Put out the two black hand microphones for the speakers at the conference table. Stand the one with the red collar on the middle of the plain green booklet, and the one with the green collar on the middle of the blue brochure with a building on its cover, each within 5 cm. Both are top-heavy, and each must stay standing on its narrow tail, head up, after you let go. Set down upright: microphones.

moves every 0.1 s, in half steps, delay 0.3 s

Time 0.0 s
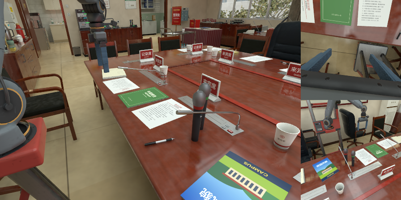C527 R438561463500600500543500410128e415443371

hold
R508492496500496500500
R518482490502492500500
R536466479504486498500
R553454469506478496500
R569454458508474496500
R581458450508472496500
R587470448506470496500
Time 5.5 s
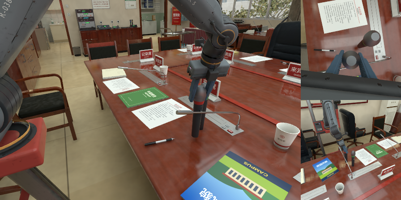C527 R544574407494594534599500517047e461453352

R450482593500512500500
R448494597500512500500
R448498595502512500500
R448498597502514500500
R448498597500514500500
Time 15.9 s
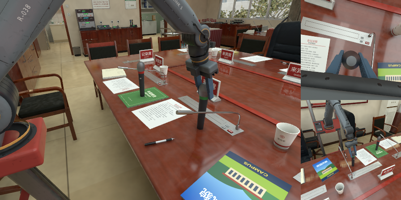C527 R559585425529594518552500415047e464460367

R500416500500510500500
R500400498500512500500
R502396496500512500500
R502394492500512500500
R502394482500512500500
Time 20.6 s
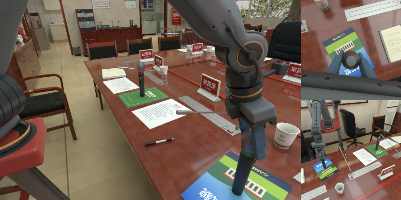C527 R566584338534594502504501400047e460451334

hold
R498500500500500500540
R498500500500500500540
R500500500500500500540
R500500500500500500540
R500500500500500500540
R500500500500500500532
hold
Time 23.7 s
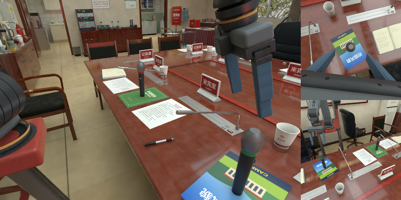C527 R554547338534594502504500400105e434439333

hold
hold
hold
hold
hold
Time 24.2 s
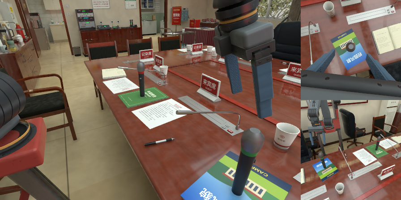C527 R554547338534594502504500400105e434439333

hold
hold
hold
hold
hold
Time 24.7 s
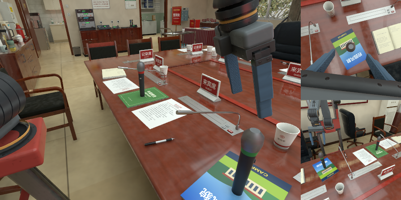C527 R554547338534594502504500400105e434439333

done
